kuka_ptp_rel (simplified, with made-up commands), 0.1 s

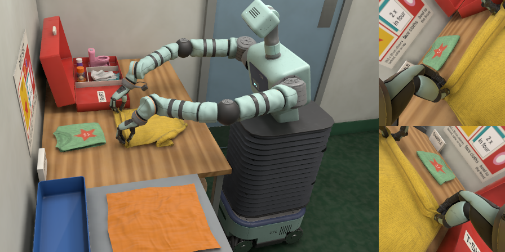R joints 100 40 -82 54 94 -55 41, 763 -124 805, 0 0 -100, 96 27 0, 1, tips 14 35 103, 17 49 105, 4 49 104. L joints 98 37 -76 53 88 -59 47, 764 116 804, 0 0 -100, -98 21 0, 2, tips 14 -34 103, 18 -48 105, 4 -48 104. Torso joints 121. Base. Camera 917 1317 1671, -27 -79 -55, -96 28 7

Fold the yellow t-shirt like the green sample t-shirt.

R: PTP_REL {A1 0.70, A2 0.62, A3 -0.34, A4 0.90, A5 0.24, A6 -0.30, A7 0.60}
R: GRIP(0.0)
L: PTP_REL {A1 0.54, A2 0.59, A3 -0.03, A4 0.91, A5 0.14, A6 -0.53, A7 0.62}
L: GRIP(0.0)
SET_torso({t1 -2.4})
